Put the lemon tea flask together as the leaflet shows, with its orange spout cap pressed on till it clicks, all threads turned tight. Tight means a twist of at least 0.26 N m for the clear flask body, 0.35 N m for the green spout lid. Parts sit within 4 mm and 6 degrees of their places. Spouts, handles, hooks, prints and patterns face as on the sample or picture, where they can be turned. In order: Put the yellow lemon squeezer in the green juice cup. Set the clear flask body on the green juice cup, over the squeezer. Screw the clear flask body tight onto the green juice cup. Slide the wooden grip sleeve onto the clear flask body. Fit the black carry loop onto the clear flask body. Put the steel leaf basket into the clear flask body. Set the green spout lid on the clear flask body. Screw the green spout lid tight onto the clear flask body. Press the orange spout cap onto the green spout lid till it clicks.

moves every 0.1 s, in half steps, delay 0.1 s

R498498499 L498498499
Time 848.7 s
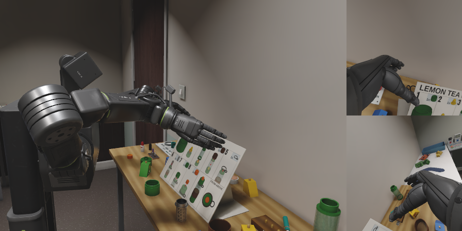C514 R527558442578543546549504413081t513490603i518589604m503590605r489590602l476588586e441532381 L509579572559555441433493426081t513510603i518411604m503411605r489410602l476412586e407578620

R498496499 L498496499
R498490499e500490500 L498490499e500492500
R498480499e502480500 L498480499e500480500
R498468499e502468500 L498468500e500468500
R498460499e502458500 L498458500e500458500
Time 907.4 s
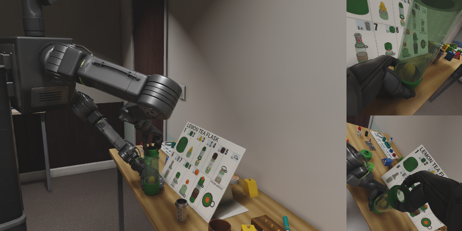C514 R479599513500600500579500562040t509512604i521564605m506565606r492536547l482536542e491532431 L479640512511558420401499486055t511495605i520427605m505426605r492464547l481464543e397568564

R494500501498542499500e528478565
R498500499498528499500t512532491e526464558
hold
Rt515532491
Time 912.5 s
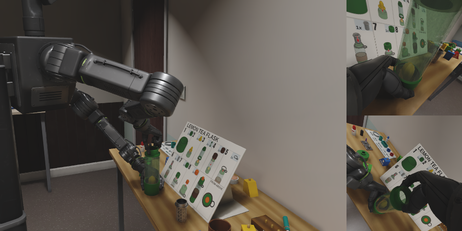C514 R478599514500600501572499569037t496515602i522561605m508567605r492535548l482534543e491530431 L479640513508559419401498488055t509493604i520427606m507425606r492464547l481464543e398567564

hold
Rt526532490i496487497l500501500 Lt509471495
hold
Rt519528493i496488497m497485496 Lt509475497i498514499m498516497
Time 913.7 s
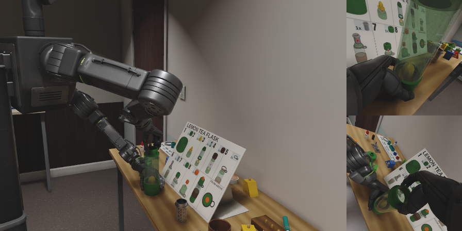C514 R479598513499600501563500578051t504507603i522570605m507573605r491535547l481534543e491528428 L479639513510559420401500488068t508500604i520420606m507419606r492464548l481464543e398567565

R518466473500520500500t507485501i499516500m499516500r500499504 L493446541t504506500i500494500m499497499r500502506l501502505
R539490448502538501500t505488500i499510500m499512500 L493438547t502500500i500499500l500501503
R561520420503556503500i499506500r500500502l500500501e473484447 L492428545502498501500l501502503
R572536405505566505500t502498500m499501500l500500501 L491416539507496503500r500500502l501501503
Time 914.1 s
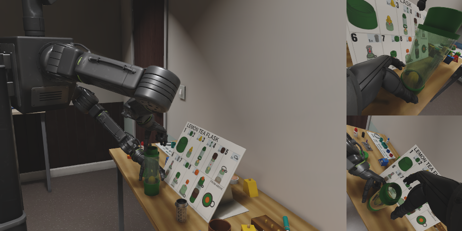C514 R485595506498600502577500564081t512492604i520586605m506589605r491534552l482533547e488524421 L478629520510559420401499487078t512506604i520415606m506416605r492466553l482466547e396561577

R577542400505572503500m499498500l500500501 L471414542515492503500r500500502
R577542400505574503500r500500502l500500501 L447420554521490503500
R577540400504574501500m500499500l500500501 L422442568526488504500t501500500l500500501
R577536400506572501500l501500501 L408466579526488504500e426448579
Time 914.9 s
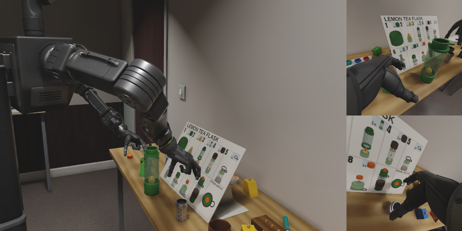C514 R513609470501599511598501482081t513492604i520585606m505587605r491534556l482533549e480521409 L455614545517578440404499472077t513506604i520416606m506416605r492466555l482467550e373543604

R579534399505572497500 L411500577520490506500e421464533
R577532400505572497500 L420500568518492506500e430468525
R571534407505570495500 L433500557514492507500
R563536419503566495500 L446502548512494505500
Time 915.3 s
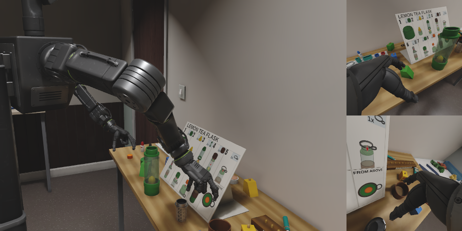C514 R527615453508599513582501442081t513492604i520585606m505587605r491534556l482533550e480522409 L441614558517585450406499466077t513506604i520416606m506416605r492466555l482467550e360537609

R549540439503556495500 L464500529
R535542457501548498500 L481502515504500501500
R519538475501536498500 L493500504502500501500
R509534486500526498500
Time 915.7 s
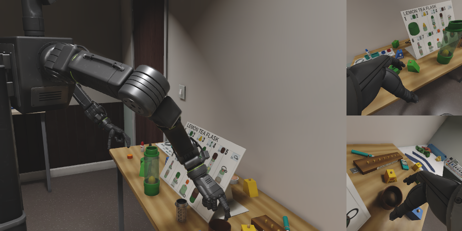C514 R534622443513598512560501420081t513492604i520585606m505587605r491534556l482533550e483526414 L437614561517587453406499465077t513506604i520416606m506416605r492466555l482467550e355536610

R503520493500516498500
R498510499
hold
R496498501
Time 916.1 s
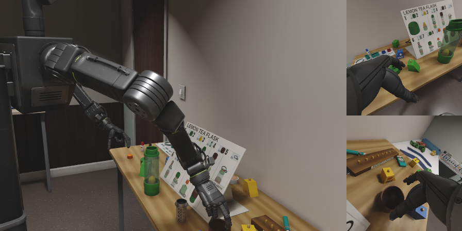C514 R535625443515598510554501416081t513492604i520585606m505587605r491534556l482533550e484528416 L437614561516587454406499465077t513506604i520416606m506416605r492466555l482467550e356536610

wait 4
R500498500
hold
hold
hold
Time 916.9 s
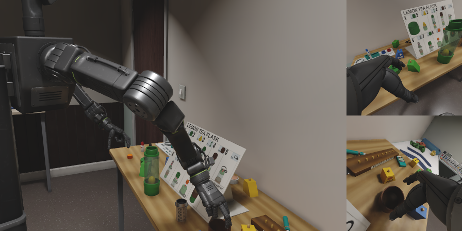C514 R535625443515598510555501416081t513492604i520585606m505587605r491534556l482533550e484528416 L437614561516587453406499465077t513506604i520416606m506416605r492466555l482467550e356536610

R500516502500498498500
R503532503e513518528
R505544505501496498500
R506544507
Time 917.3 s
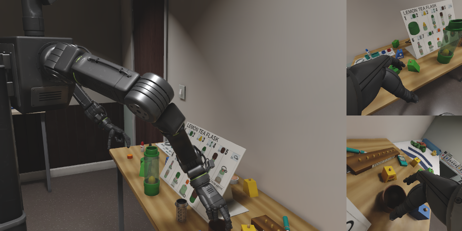C514 R536630443515598511555500417081t513492604i520585606m505587605r491534556l482533550e485530420 L437614561516587453406499465077t513506604i520416606m506416605r492466555l482467550e356535610

R503538505
R503530503
R500518500
hold
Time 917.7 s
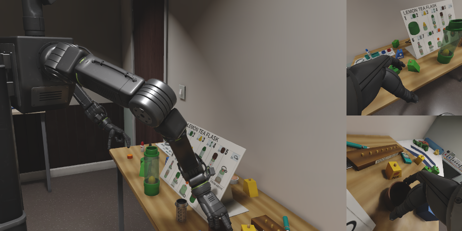C514 R537636444515598511556501417081t513492604i520585606m505587605r491534556l482533550e486534423 L437614561516587453406499465077t513506604i520416606m506416605r492466555l482467550e356535610

hold
hold
Rt500505501i500499500m500497500
R498498500500502500500t500507501i500497500m500495500
Ri500498499
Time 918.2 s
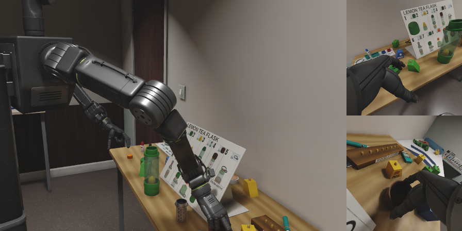C514 R537636444516598511556501417076t513495605i520582606m505585605r491534556l482533550e486534423 L437614561516587453406499465077t513506604i520416606m506416605r492466555l482467550e356535610

Rt500501500i500503499m500495500
Rt500499500i500506498m500495500
R498498500500502500500m500495500
Rt500499500m500495500
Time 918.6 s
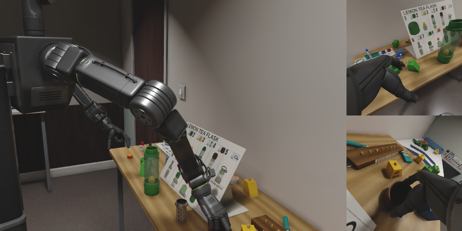C514 R537636444516598511555501417073t513495605i519583606m505579605r491534556l482533550e486535424 L437614561516587453406499465077t513506604i520416606m506416605r492466555l482467550e356535610

Rm500495500
Rm500495500
R498494500t500501500m501500500
R496474501500496498500t500510502i501500500m500497500r500500499
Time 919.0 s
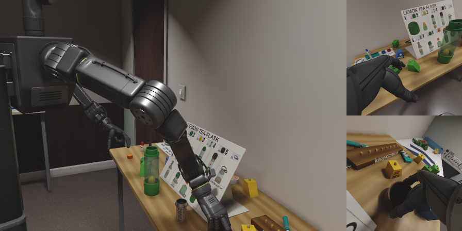C514 R537636444515598511555501416073t513494604i519584606m505575605r491534556l482533550e487535424 L437614561516587453406499465077t513506604i520416606m506416605r492466555l482467550e356535610

R493450504500490498500t500519502i500495501m500494499r500500497l501500498
R484422512500474498500t501523502i500492502m499489499
R475404524500458500500m500487498
R469388534500442500500r500500498l501500498
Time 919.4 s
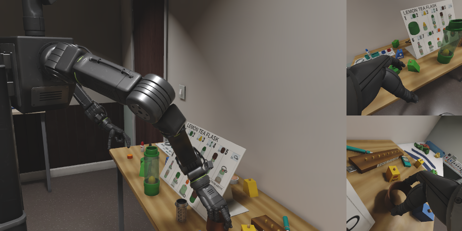C514 R535625446515598512565500424066t513499605i520580607m505576605r491534553l482533548e484527416 L437614561516587453406499465077t513506604i520416606m506416605r492466555l482467550e356535610

R464382539500434500500r500500498
R461378542500430500500r500500498l500500498
R461376544500428500500t500519501r500500498l500500498
R461376544500428500500
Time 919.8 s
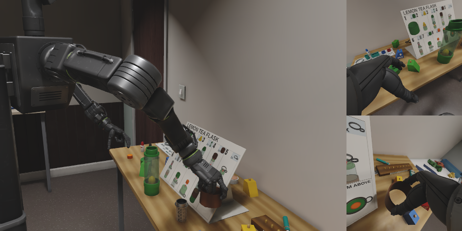C514 R529604453509598517590500456066t513499605i520580607m505576605r492534551l482533546e475516403 L437614561516587453406499465077t513506604i520416606m506416605r492466555l482467550e356535610

R461378544500426500500r500500498l500500498e432454440
R458380547502426500500e435462452
R455386552502426500500e441472460
R447404562502426501500r500501498l500501499e459476475
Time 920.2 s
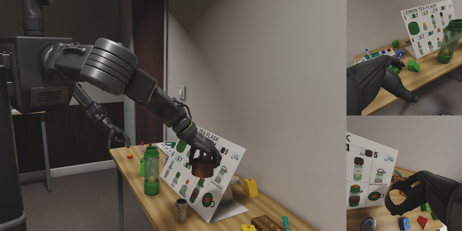C514 R522584461501598519600500498066t513499605i520580607m505576605r492534549l482533544e464509394 L437614561516587453406499465077t513506604i520416606m506416605r492466555l482467550e356535610

R439426572502426501500
R430454585502426500500
R422474595502426500500
R415490600500426500500
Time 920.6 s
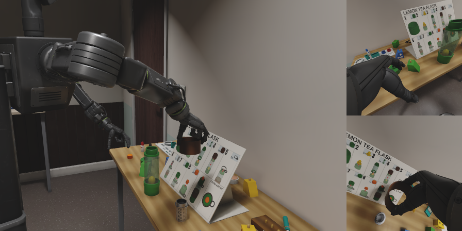C514 R511574475493598517591499541066t513499605i520580607m505576605r492535548l482534543e462507393 L437614561516587453406499465077t513506604i520416606m506416605r492466555l482467550e356536610

R411496603500426502500
R410500606500428502500
R410500606502428501500
R410502606502428501500
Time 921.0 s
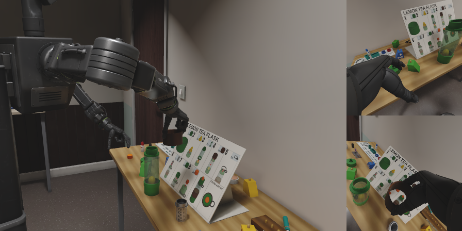C514 R496574493486598512565500576066t513499605i520580607m505576605r492535548l482534543e471510399 L437614561516587453406499465077t513506604i520416606m506416605r492466555l482467550e356536610

R411504601502428501500
R422514588502430501500
R437528572500436500500
R456540549500444500500e542534558
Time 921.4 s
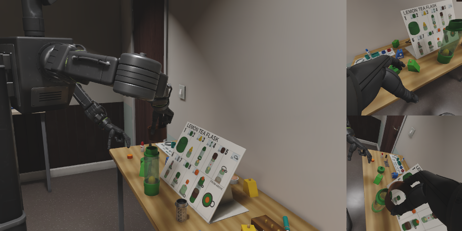C514 R483576508482598506529500596066t513499605i520580607m505576605r492535548l482534543e481518410 L437614562516587453406499465077t513506604i520416606m506416605r492466555l482467550e356536610

R471546532500454500500
R483542516502466501500
R491534506502476501500
R496520501502486500500
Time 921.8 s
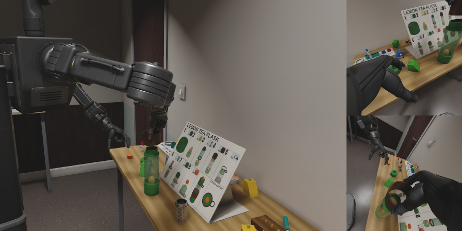C514 R479584513480598501504499600066t513499605i520580607m505576605r492535548l482534543e485522417 L437614561516587453406499465077t513506604i520416606m506416605r492466555l482467550e356536610

R498510499
hold
hold
hold
R499506502500500508500
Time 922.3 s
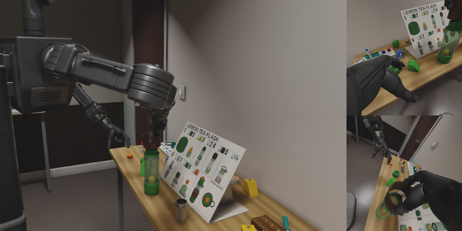C514 R479585513481598501503499600066t513499605i520580607m505576605r492535548l482534543e486523417 L437614561516587453406499465077t513506604i520416606m506416605r492466555l482467550e356536610

R500514502500500516500
R500530502500500516500
R500542500
R498544499t499518501m500487499r500501499l500501500
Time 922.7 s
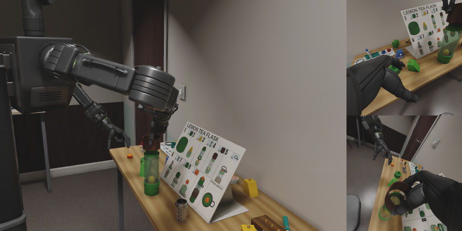C514 R479590513473596501502500600066t513499605i520580607m505576605r492535548l482534543e486525419 L437614562516587453406499465077t513506604i520416606m506416605r492466555l482467550e356536610

R498538499
R498538499
R498542499500500502500
R500542498500500508500
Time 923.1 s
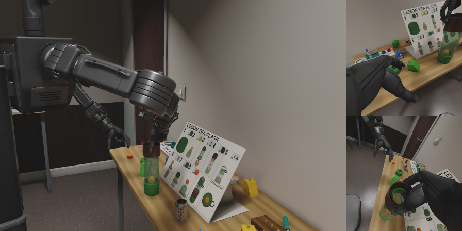C514 R479596513472596501503499600066t512499605i520580607m505576606r492536547l482535543e487528420 L436614561516587453406499465077t513506604i520416606m506416605r492466555l482467550e356536610

R500536498500500518500
R504528499501500531500
R504526499501500539500
R504524499500500545500
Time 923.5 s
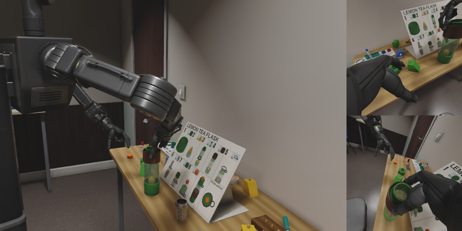C514 R479602513458591502502499600066t512499605i520580607m505576606r492536547l482535543e487532423 L437614562516587453406499465077t513506604i520416606m506416605r492466555l482467550e356536610

R504524499501500547500
R504526499501500549500t502518501i498496501r500501500
R502528500503500549500
R502528500501500549500
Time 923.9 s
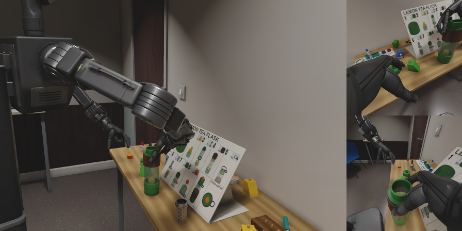C514 R480606513434575502502499600066t512499605i520579607m505576606r492536547l482535543e487539428 L436614562516587453406499465077t513506604i520416606m506416605r492466555l482467550e356536610

R501526498501500547500
R500524498500500543500
R500524498501500537500
R498532499501500529500
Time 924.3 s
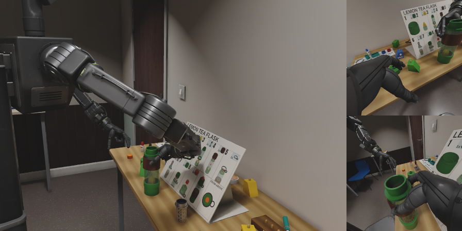C514 R480609513417556503503499600066t513499605i520579607m505576605r492536547l482535543e486547435 L437614562516587453406499465077t513506604i520416606m506416605r492466555l482467550e356536610

R496544499500500518500
R495554497
R493560497
R493556497
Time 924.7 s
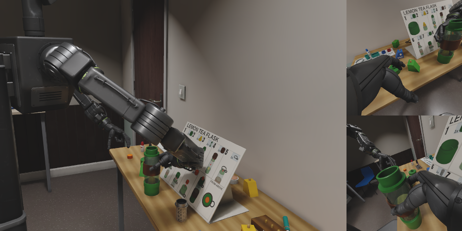C514 R480617513413549503503498600066t513499606i520580607m505576605r492536547l482535543e484554441 L437614561516587453406499465077t513506604i520416606m506416605r492466555l482467550e356536610

R493550497
R493538497
R493528497
hold
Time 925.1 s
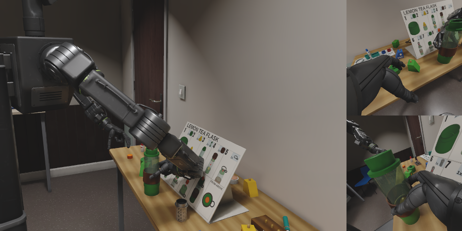C514 R480624513413549504503498600066t514499606i520580607m506576605r492536547l482535543e482558445 L437614562516587453406499465077t513506604i520416606m506416605r492466555l482467550e356536610

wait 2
R496506499
hold
Rt498518500
Rt498514501i499497501m499491500 L497500503
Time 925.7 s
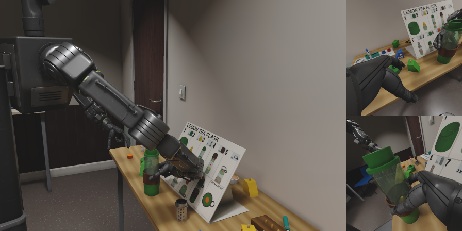C514 R480625513413549504503498600066t515499605i520580607m507576605r492536547l482535543e482559446 L436614561516587453406499465077t513506604i520416606m506416605r492466555l482467550e356536610

R496502499t499505501i500499500m500497500 L484500518500494500500
R498498500t500499500i500501500m500501500 L466500537500488500500
R498498500500500500500t500499500i500502499m500501500 L446500558500482498500
R496496501t500499500m500502500 L432500570500478498500e411490496
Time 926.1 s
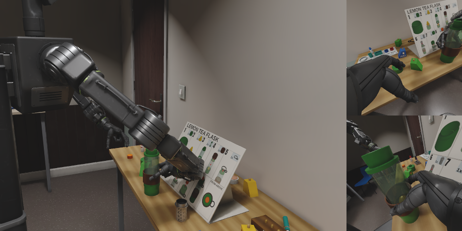C514 R481625513413549504503498600069t515497605i520580607m507577605r492536547l482535543e482559446 L432614567519587454409499460077t513506604i520416606m506416605r492466555l482467550e348535610

Rt500499500i500501500 L426500577500476498500e408484493
R498494499 L425502575500476500500
R509478496i500498501 L434502569502478500500
R523460493i500496501 L442502561502480500500
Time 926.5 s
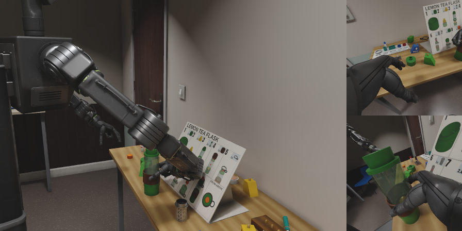C514 R480624513413549504503498600072t515496605i520581607m507579605r492536547l482535543e482558445 L420615580526587458415500447077t513506604i520416606m506416605r492466555l482467550e332533608

R531446491t500501500 L454500550501482498500
R532440488t499499500i500502499m499506500r500500503l500500502 L462500540500486500500
R532436488t498498500i500505499m498507500r500498505l500498504 L476500522500492500500
R530428489t498497499i500506498r500497504l501497504 L488500509
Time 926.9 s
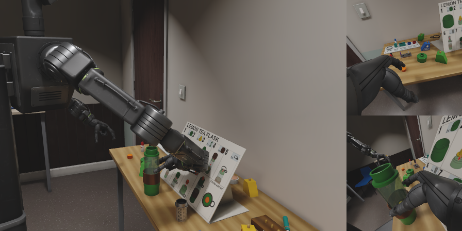C514 R486614512413549504503498600073t514495605i520579607m507583605r492536549l481535545e485553442 L413615588530587460420500440077t513506604i520416606m506416605r492466555l482467550e324531606

R523410493i500506498r500498504l501498504
R513388495r500500503l500500502e518442457
R505372497r500501503l500500502e518432453
R500368498r500500502e514432456
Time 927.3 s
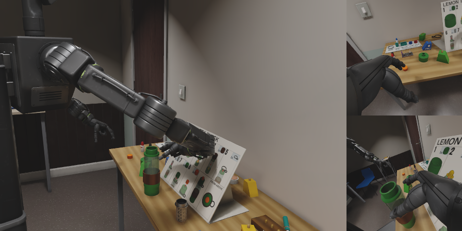C514 R490596511413549504503498600078t513493604i519581607m505585605r492534554l482533549e488543434 L413615588530587460420500439077t513506604i520416606m506416605r492466555l482467550e324531606

R497376497
R498390499l500500501
R500410498
R500428500
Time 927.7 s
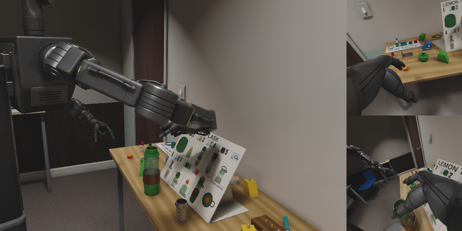C514 R490576511413549504503498600078t513493604i519581607m505586605r492534555l482533550e489534428 L413615588530587460420500439077t513506604i520416606m506416605r492466555l482467550e324531606

R500456498
hold
R498494499
hold
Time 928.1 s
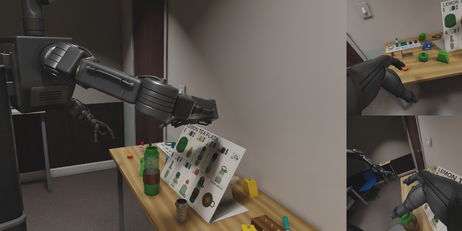C514 R490571511413549504503498600078t513493604i519581607m505586605r492534555l482533550e489532426 L413615588530587461420500439077t513506604i520416606m506416605r492466555l482467550e324531606

hold
hold
hold
R497500497 L500500498
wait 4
B505501493
B514504481
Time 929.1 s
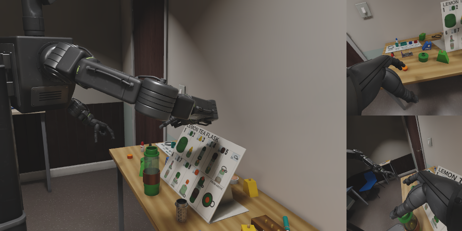C514 R490571510413549504503498600078t513493604i519581607m505586605r492534555l482533550e489532426 L413615588530587460420500439077t513506604i520416606m506416605r492466555l482467550e325531607

B524506466
B533508454
B540509443
B547511434
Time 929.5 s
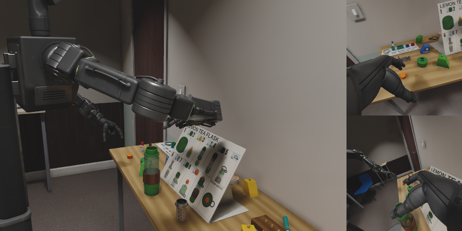C514 R498571507414549513514498599078t513493604i519581607m505586605r492534555l482533550e488532423 L430615592526587458414500448077t513506604i520416606m506416605r492466555l482467550e349531623

B551511428
B553511424
B554511424
B552511426
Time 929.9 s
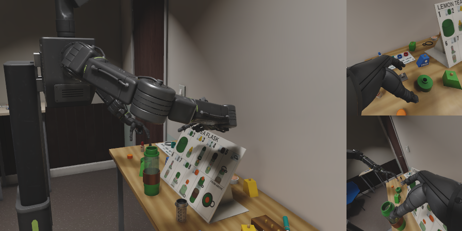C514 R514571497418549531535498594078t513493604i519581607m505586605r492534555l482533550e486532417 L466615596516587453405500468077t513506604i520416606m506416605r492466555l482467550e394531642

B549511431
B543510438
B536508448
B528506460
